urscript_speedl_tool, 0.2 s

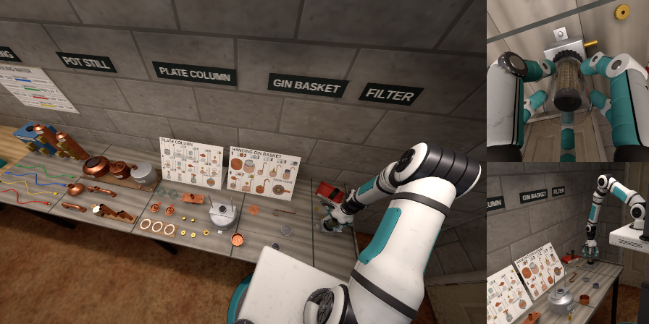R 479 932 338, 0 100 0, 99 0 13, 58, tips 0 -37 146, 36 -11 147, 22 29 146, -22 30 147, -35 -11 147. Base. Camera 1812, 0 79 62, 100 0 0

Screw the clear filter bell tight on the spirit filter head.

speedl(in_tool([-0.001, 0.000, -0.003, -0.01, 0.00, -2.03]), a=5)
rq_move(162)
set_thumb([0.000, 0.000, 0.000])
set_index([0.000, 0.000, 0.000])
set_middle([0.000, 0.000, 0.000])
set_ring([0.000, 0.000, 0.000])
set_little([0.000, 0.000, 0.000])
set_base([0.000, 0.000, 0.00])
